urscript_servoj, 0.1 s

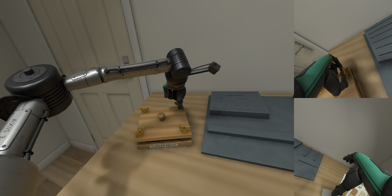R joints 133 84 -53 118 -94 91 -147, 449 -341 338, 43 0 -90, 90 0 43, 96, tips 15 -12 123, 21 106 124, 4 106 125, -13 107 122, -28 104 102. L joints 139 50 -116 98 70 -82 80, 633 287 55, -3 9 -100, -83 -56 -2, 4, tips 18 -33 106, 18 -59 108, 6 -45 64, -10 -42 58, -22 -41 53. Torso joints 113. Base. Head 39 11. Camera 217 58 333, 67 62 -42, 60 -78 -20
servoj([2.3207, 1.4651, -0.9334, 2.0627, -1.6365, 1.5937, -2.5654]) # right
rq_move(0) # right
set_thumb([0.015, -0.012, 0.123]) # right
set_index([0.021, 0.106, 0.124]) # right
set_middle([0.004, 0.106, 0.125]) # right
set_ring([-0.013, 0.107, 0.122]) # right
set_little([-0.028, 0.104, 0.102]) # right
servoj([2.4181, 0.8681, -2.0330, 1.7106, 1.2196, -1.4338, 1.3950]) # left
rq_move(246) # left
set_thumb([0.018, -0.033, 0.106]) # left
set_index([0.018, -0.059, 0.108]) # left
set_middle([0.006, -0.045, 0.064]) # left
set_ring([-0.010, -0.042, 0.058]) # left
set_little([-0.022, -0.041, 0.053]) # left
set_torso([0.113])
set_base([0.000, 0.000, 0.0000])
set_head([0.6799, 0.1928])

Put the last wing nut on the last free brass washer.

servoj([2.4132, 0.8709, -2.0345, 1.7138, 1.2146, -1.4304, 1.3986]) # left
rq_move(255) # left
set_thumb([0.018, -0.036, 0.105]) # left
set_index([0.019, -0.055, 0.105]) # left
set_ring([-0.011, -0.042, 0.057]) # left
set_little([-0.021, -0.041, 0.053]) # left
set_head([0.6786, 0.1931])
